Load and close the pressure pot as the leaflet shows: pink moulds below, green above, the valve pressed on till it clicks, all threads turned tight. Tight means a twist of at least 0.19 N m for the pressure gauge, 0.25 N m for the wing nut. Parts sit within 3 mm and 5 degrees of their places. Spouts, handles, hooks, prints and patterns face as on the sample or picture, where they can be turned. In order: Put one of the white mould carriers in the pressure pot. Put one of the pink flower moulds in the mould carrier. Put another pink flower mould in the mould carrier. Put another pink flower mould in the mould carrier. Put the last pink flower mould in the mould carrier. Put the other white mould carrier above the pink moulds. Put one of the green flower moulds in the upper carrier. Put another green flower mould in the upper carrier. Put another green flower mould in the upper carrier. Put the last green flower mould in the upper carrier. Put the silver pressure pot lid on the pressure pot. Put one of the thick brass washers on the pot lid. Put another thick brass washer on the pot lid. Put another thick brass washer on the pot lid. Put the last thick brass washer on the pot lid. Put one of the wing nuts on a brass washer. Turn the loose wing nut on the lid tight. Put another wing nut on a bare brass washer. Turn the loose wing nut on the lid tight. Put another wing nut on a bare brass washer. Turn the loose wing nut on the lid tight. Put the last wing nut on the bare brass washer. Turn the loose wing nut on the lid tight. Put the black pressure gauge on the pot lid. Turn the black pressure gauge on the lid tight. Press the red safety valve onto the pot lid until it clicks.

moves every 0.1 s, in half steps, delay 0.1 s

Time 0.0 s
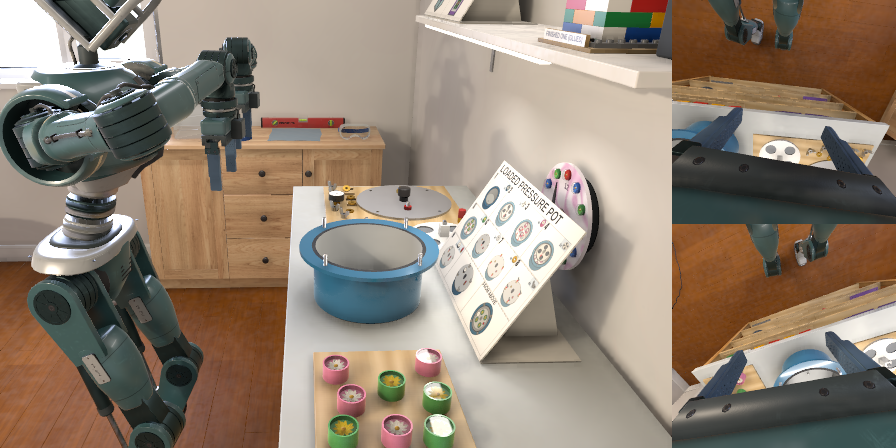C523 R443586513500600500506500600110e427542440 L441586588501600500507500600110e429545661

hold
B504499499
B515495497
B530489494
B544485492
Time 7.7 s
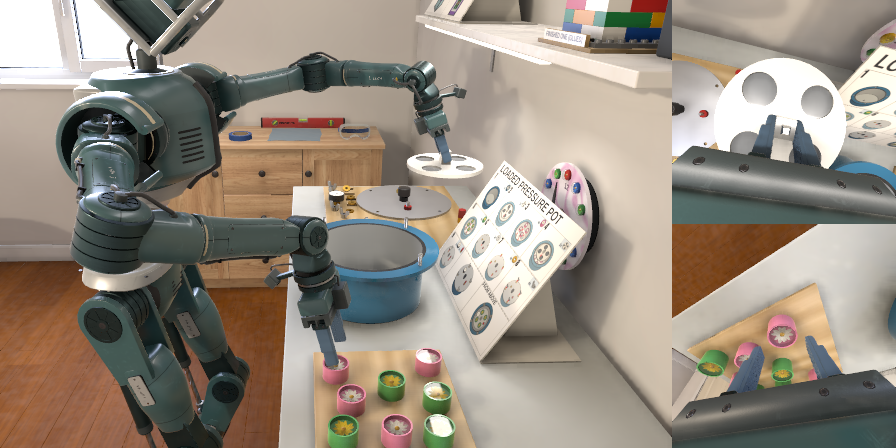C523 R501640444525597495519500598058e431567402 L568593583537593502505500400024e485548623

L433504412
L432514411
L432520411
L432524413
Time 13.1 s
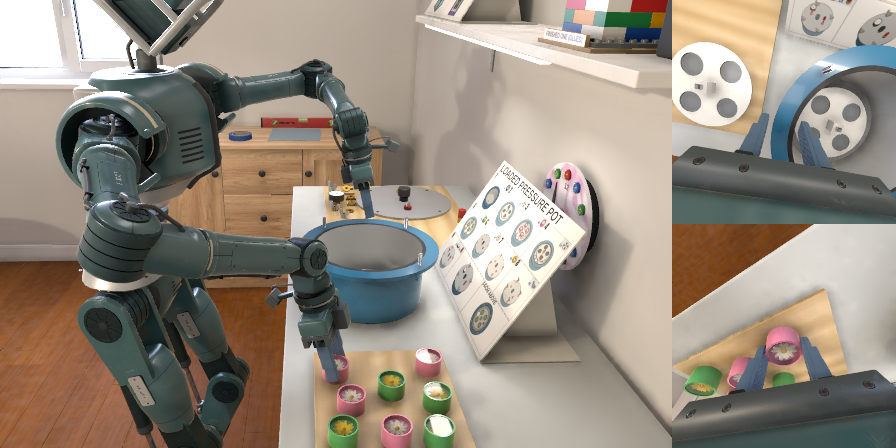C523 R502649444526596495520500598045e432570403 L520619555521598501505500400042e486553622

R500498500 L505530610501498517500
R500488500 L505544606499498516500
R502474504 L506548601499498516500
R507450512e500496500 L503550595500498514500e465514539
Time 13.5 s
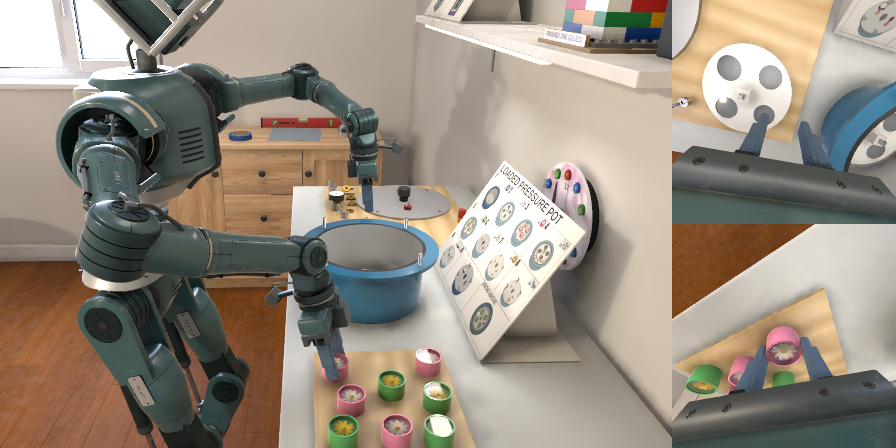C523 R501648444526596495520500598045e432570402 L520626578509600500507500400042e476557638

R513428525500502500500e514478504 L502544585500498512500
R520422544500514500500e537468512 L503532562500498507500
R529426562500528500500e562472526 L501520539501498506500
R534432572499534502500e578486541 L501510517501500503500
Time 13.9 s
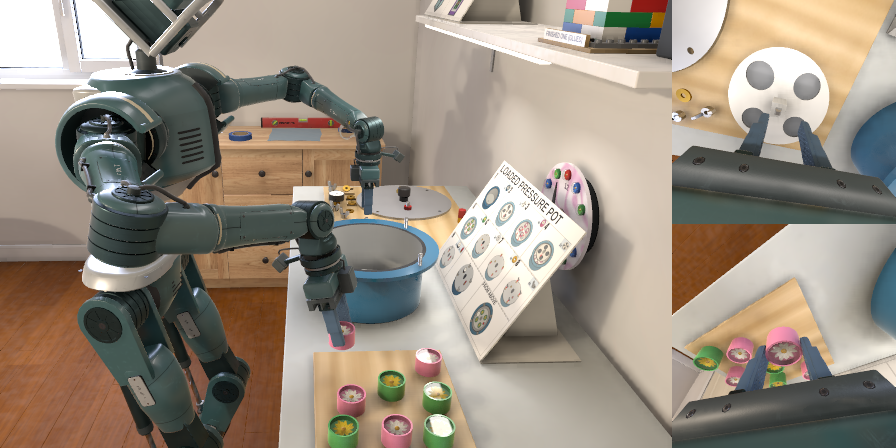C523 R504634451526596493527500596045e435565403 L521634594501600500508500400042e469560645

R538436577500532500500e581480548
R540446583500530500500e585482560
R543452585500532500500e584486566 L500502500
R544462590500534500500e582488576
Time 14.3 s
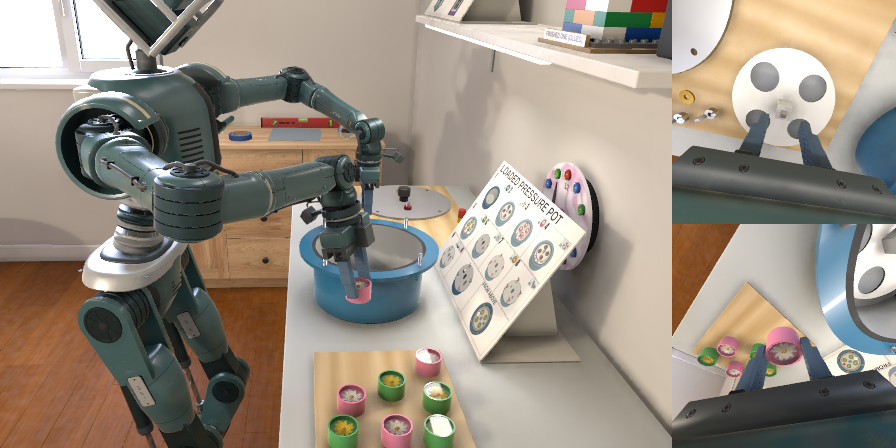C523 R512621468523597487549500587045e452562413 L521634595500600500508500400042e469560645

R543476592501534498500e578492586
R544486595499536497500e572494594
R544496595500536500500
R541510588500532500500
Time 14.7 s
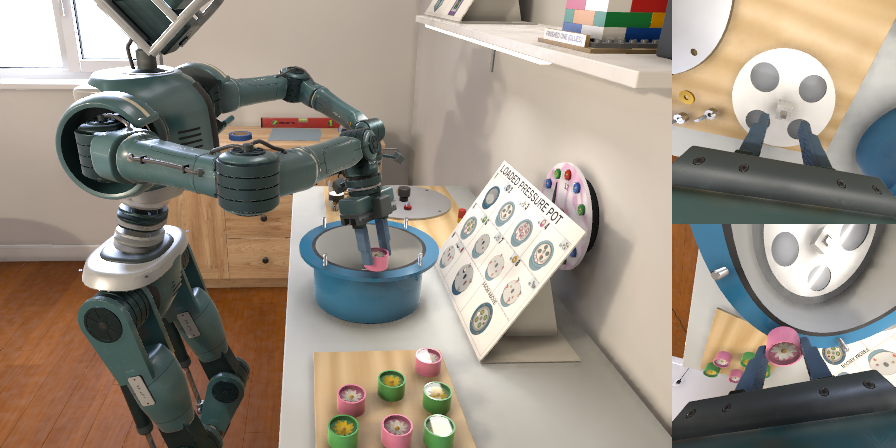C523 R521616488519596482570500572045e468560432 L521635595500600500508500400042e469560645

R536528578501528498500
R529558559501522498500
R521584542501516498500
R514592530500510500500
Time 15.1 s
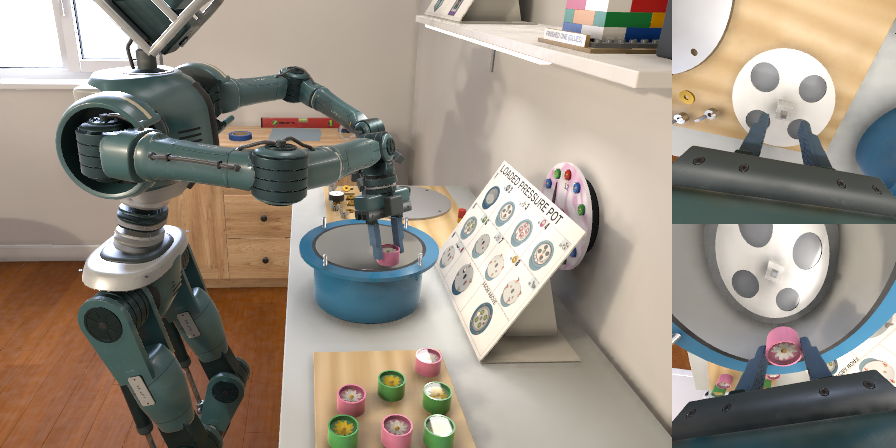C523 R528624503515597479582500557045e477563451 L521634595500600500508500400042e469560645

R511584524501508498500
R507562514
R503538507
R502516501
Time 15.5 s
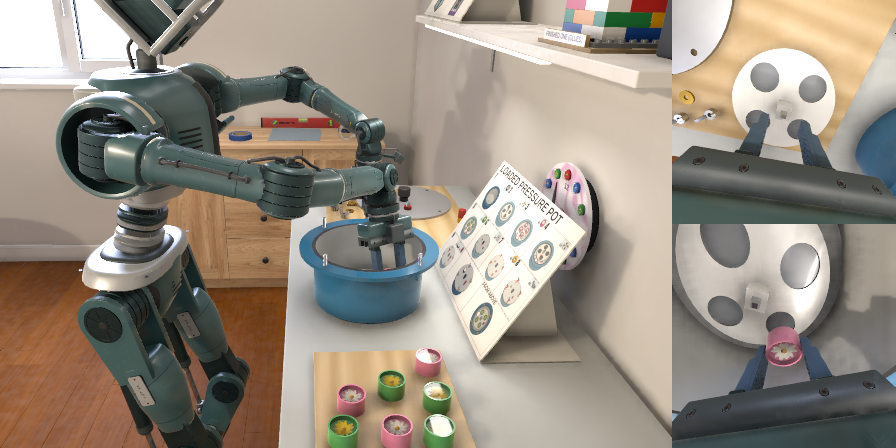C523 R530640508514597478585500553045e479572459 L521634595500600500508500400042e469560645

R500506500
R500500500500500500500
hold
R500500500
R497508501498502499500
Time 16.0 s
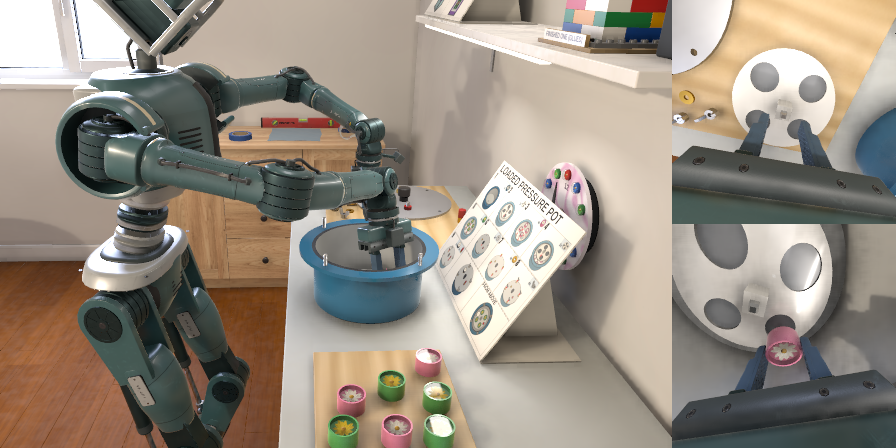C523 R530641508514597478585500553045e479574460 L521634595500600500508500400042e469560645

R496518502
R496526502500502500500
R497526501500502500500
R497524501
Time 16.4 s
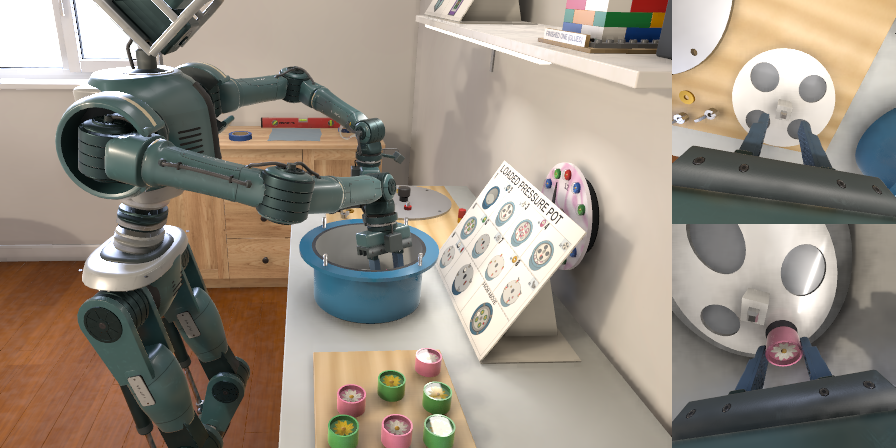C523 R529645508514596478586499551045e478575461 L521635595500600500508500400042e469560645

R497520501499502502513
hold
R500502500500500500500
hold
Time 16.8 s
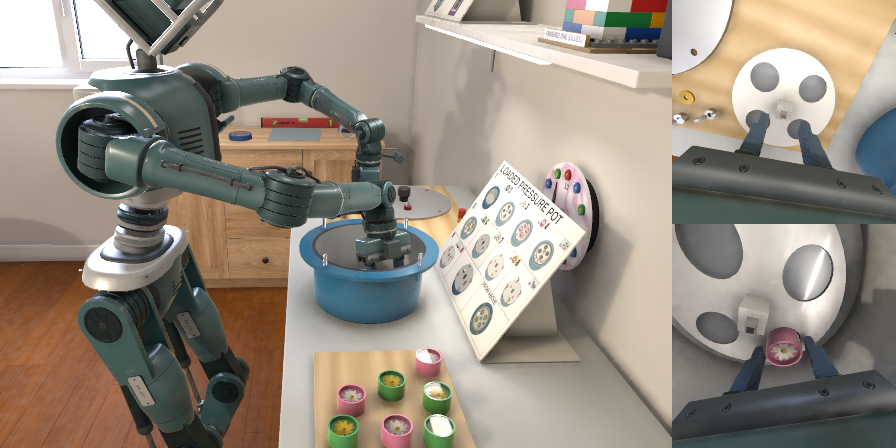C523 R529649508513596477586500550058e478577462 L521635595500600500508500400042e469560645

R501500498
hold
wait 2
R500488500
R500472500
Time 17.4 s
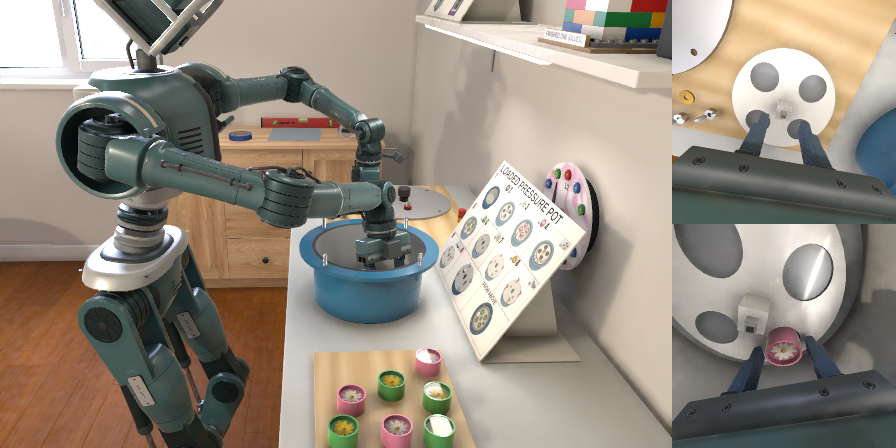C523 R529649508513596477586500551058e478577462 L521634595500600500508500400042e469560645

R501448498
R500428493500504500500
R502408489502510501500
R502400482505516503500
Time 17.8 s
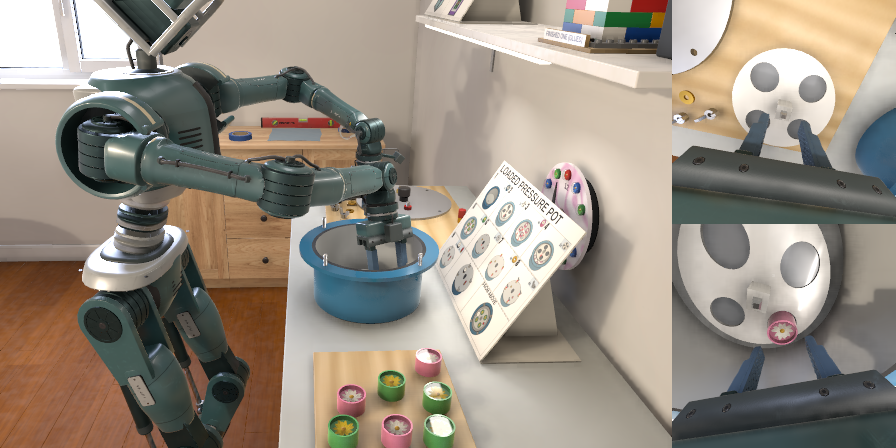C523 R529636507513596477587500549058e479572459 L521634595500600500508500400042e469560645

R503402473509524504500
R505412463511530505500
R507434452514538504500
R509460442517546504500
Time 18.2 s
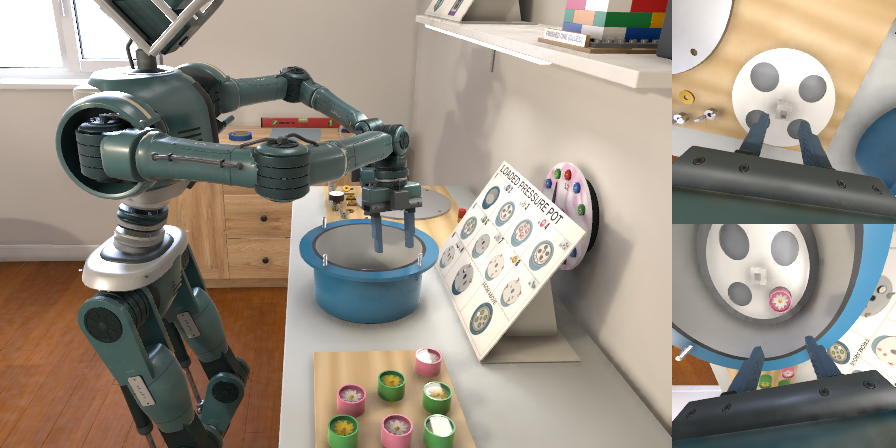C523 R530616501507598482595499532058e478563453 L521634595500600500508500400042e469560645

R512488429522556502500
R517510418526566500500
R519528412527570496500
R519540412526570493500
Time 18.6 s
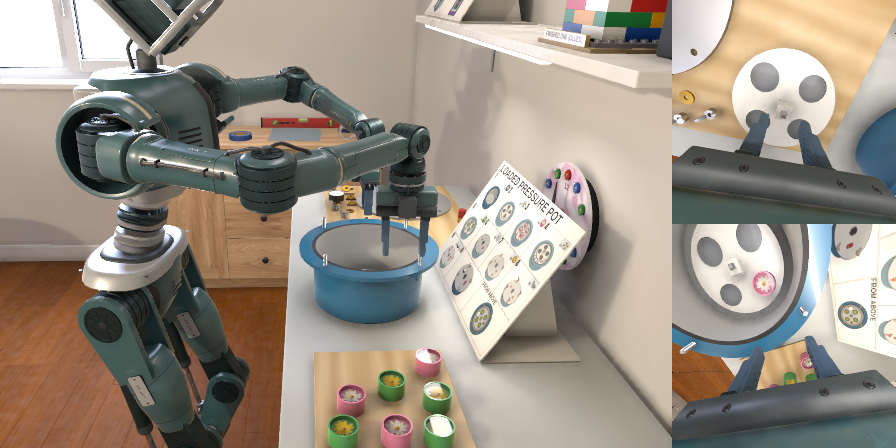C523 R533615485501600498599499489058e474563442 L521634595500600500508500400042e469560645

R519548415525570490500
R521556416523568486500
R522562419520562484500
R521564423518558483500
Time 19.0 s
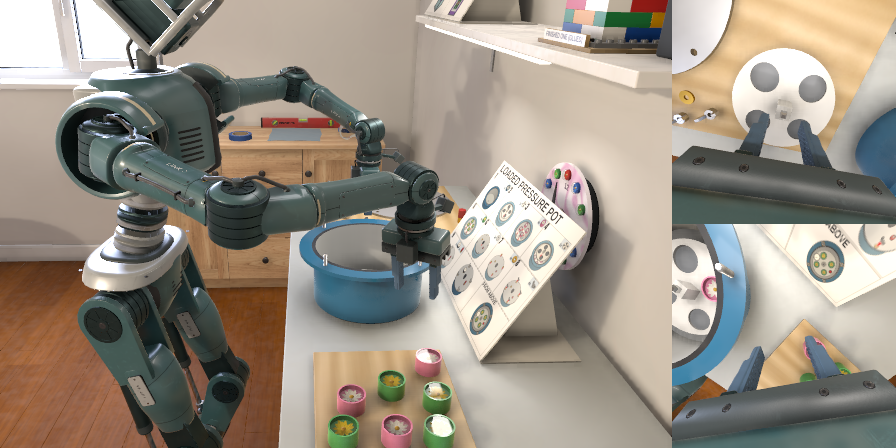C523 R538627465514598514578498437058e462572425 L521634595500600500508500400042e469560645

R519562429515554484500
R516556439511548486500
R512540455509534489500
R508524472506520494500
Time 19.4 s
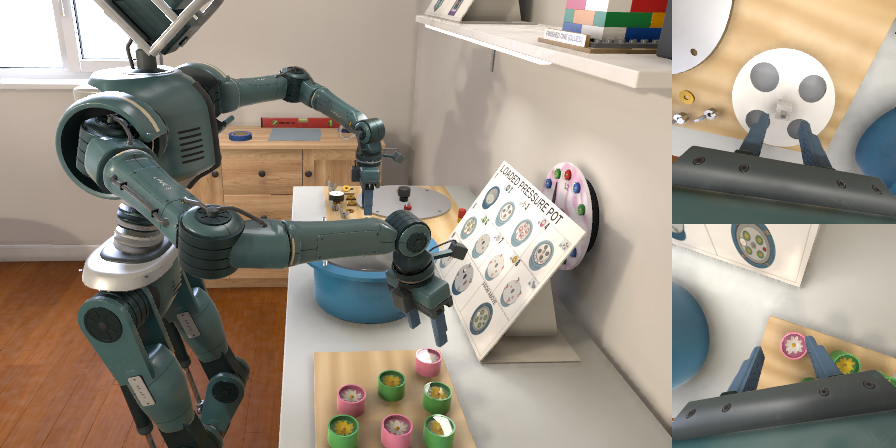C523 R542638453527595516554499416058e456578420 L521634595500600500508500400042e469560645

R504510486502510497500
hold
hold
hold
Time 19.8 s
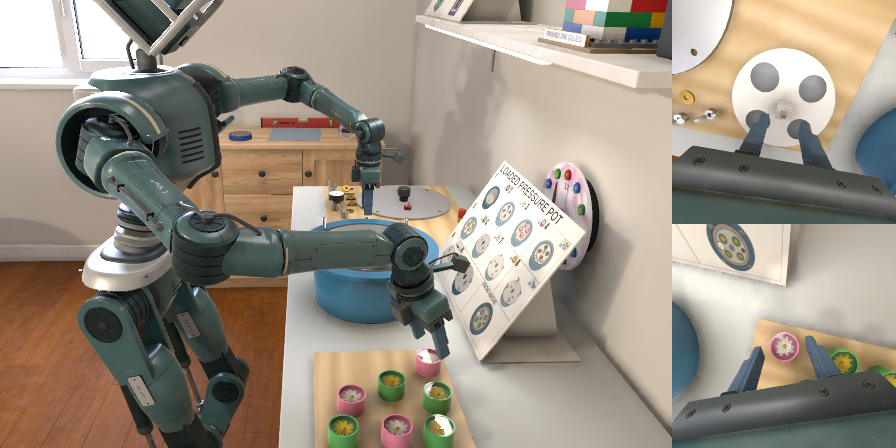C523 R542640450530594516548499412058e454579418 L521634595500600500508500400042e469560645

hold
hold
R501500503
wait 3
R497508501
